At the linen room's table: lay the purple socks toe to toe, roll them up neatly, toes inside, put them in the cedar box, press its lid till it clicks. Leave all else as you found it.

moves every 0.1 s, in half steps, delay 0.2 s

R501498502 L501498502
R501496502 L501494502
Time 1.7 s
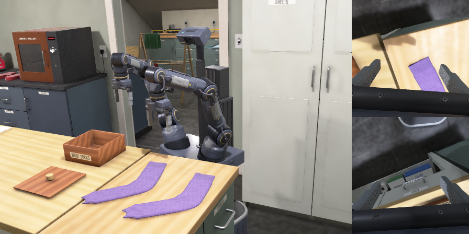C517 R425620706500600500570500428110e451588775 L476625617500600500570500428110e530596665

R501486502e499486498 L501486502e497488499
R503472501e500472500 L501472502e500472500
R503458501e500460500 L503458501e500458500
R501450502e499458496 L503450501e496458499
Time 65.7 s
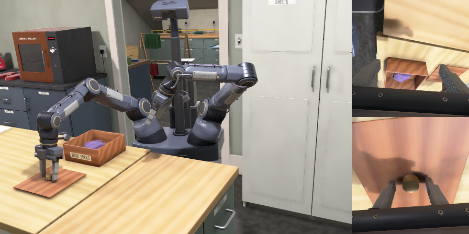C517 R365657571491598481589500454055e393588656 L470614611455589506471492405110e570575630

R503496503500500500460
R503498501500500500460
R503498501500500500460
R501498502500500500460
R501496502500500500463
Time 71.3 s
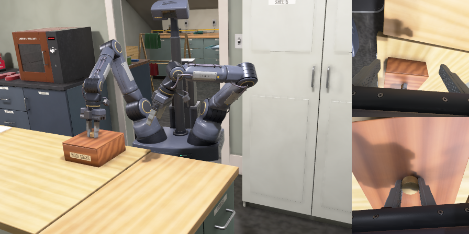C517 R397638633491598482589500453028e414551716 L470614611455589506471492405110e570575630

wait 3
R501508502
R501504504
R501498504
R501496504
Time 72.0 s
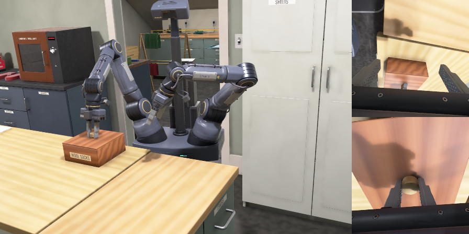C517 R397638633490598481588500453028e414551716 L470615611455589506471492405110e570575630

R501494504
hold
R503494501
hold
R502496499498498501531
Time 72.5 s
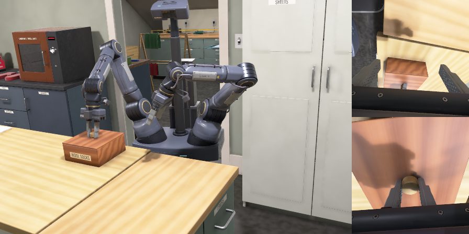C517 R397638633491598482589500453028e414551716 L470614611455589506471492405110e570575630

R501498502
R501496502500500500500
R501486504
R501472502
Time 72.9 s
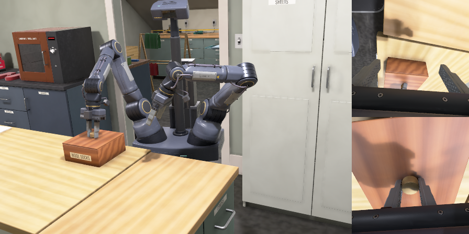C517 R397638633491598481589500454042e414551716 L470614611455589506471492405110e570575630

R502448506
R505428509
R509412516
R511408522
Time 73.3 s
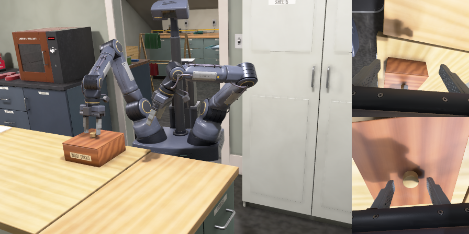C517 R398630634491598481589500454059e416550720 L470615611455589506471492405110e570575630

R511420520
R509442516
R505470509
hold
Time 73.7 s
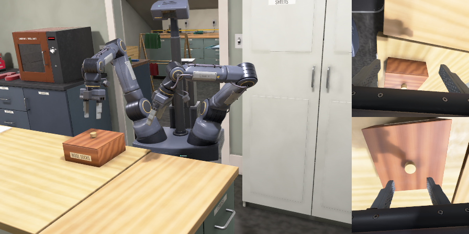C517 R399613637491598481589500454059e419550725 L470614611455589506471492405110e570575630

hold
hold
hold
hold
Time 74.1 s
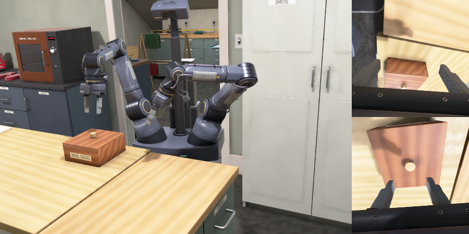C517 R400610638491598481589500454059e419550726 L470615611455589506471492405110e570575630

hold
hold
hold
hold
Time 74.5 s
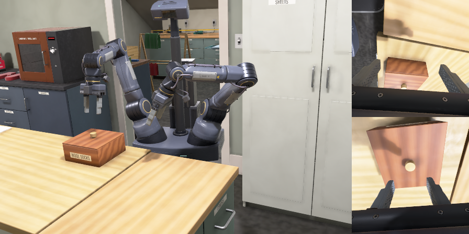C517 R400611638491598482589500454059e419550726 L470614611455589506471492405110e570575630

hold
hold
hold
hold
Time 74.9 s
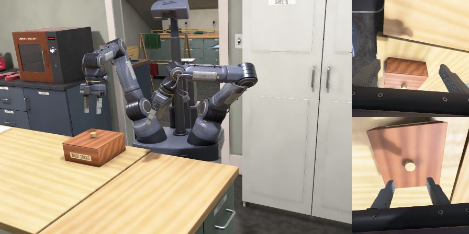C517 R400611638491598482589500454059e419550726 L470614611455589506471492405110e570575630

done
